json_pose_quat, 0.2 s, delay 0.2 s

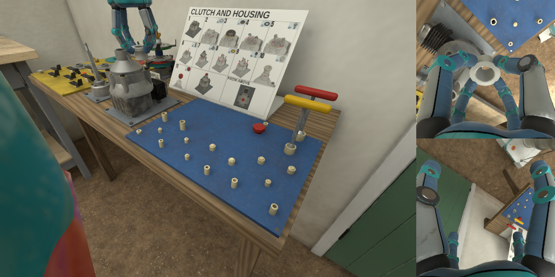R 383 -249 1301, 0 0 -100, 0 100 0, 126, tips 0 -73 123, 72 0 123, 0 72 123, -72 0 123. L 337 515 1001, 1 1 -100, 15 -99 -1, 33, tips 0 22 123, 23 0 123, 0 -24 122, -23 0 123. Base. Head 47 37. Camera 135 64 1089, 54 58 -61, 73 -68 0
{"right": {"position": [0.383, -0.249, 1.301], "rotation": [0.001, 0.000, -1.000, 0.000], "gripper": 0.126, "thumb": [0.000, -0.073, 0.123], "index": [0.072, 0.000, 0.123], "middle": [0.000, 0.072, 0.123], "ring": [-0.072, 0.000, 0.123]}, "left": {"position": [0.337, 0.515, 1.001], "rotation": [0.005, -0.997, -0.076, -0.003], "gripper": 0.033, "thumb": [0.000, 0.022, 0.123], "index": [0.023, 0.000, 0.123], "middle": [0.000, -0.024, 0.122], "ring": [-0.023, 0.000, 0.123]}, "base": [0.000, 0.000, 0.000], "head": [0.823, 0.653]}

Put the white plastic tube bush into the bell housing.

{"left": {"position": [0.328, 0.593, 1.029], "rotation": [0.009, -0.997, -0.080, 0.000], "gripper": 0.018, "thumb": [0.000, 0.008, 0.116], "index": [0.003, 0.000, 0.114], "middle": [0.000, -0.005, 0.115], "ring": [-0.003, 0.000, 0.113]}, "head": [0.822, 0.652]}
